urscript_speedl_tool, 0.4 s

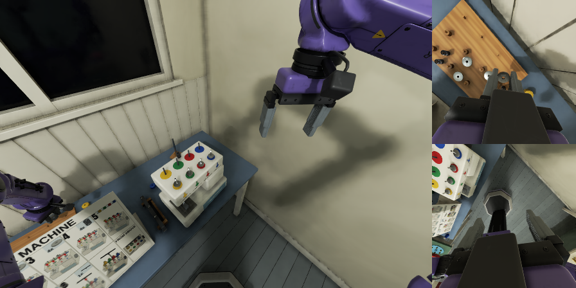R 160 198 261, 0 100 0, 100 0 3, 94. L -725 670 246, -40 92 0, 13 6 99, 27. Base. Camera 1466, 0 68 73, 100 0 0

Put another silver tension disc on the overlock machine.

speedl(in_tool([0.000, 0.000, 0.000, 0.00, 0.00, 0.00]), a=5) # right
rq_move(0) # right
speedl(in_tool([-0.136, 0.106, -0.167, -0.03, -0.10, 0.41]), a=5) # left
rq_move(254) # left
set_base([0.000, 0.000, 0.000])
